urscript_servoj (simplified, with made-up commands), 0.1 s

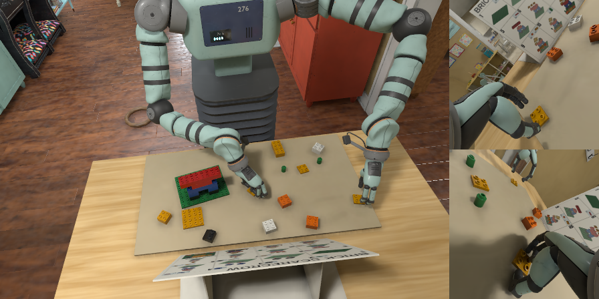R joints 28 13 -43 90 37 -72 33, 441 10 786, 0 0 -100, 78 62 0, 23, tips 13 15 90, 14 63 90, 5 37 62. L joints 64 69 -96 91 49 -25 66, 518 325 830, 0 -1 -100, -97 24 0, 40, tips 13 -13 104, 18 -65 105, 4 -65 105. Torso joints 301. Base. Camera 965 -72 1594, -67 0 -75, 9 99 -8
right: servoj([0.4808, 0.2191, -0.7487, 1.5683, 0.6431, -1.2509, 0.5766])
right: rq_move(184)
right: set_thumb([0.013, 0.015, 0.090])
right: set_index([0.014, 0.063, 0.090])
right: set_middle([0.005, 0.037, 0.062])
left: servoj([1.1217, 1.1994, -1.6679, 1.5835, 0.8516, -0.4287, 1.1519])
left: rq_move(128)
left: set_thumb([0.013, -0.013, 0.104])
left: set_index([0.018, -0.065, 0.105])
left: set_middle([0.004, -0.065, 0.105])
set_torso([0.301])
set_base([0.000, 0.000, 0.0000])

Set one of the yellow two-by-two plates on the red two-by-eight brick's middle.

right: servoj([0.4808, 0.2178, -0.7520, 1.5556, 0.6386, -1.2391, 0.5717])
right: rq_move(169)
right: set_thumb([0.013, 0.012, 0.090])
right: set_index([0.014, 0.066, 0.092])
right: set_middle([0.005, 0.037, 0.063])
left: servoj([1.1248, 1.1974, -1.6713, 1.5796, 0.8563, -0.4260, 1.1480])
left: rq_move(126)
left: set_thumb([0.013, -0.012, 0.104])
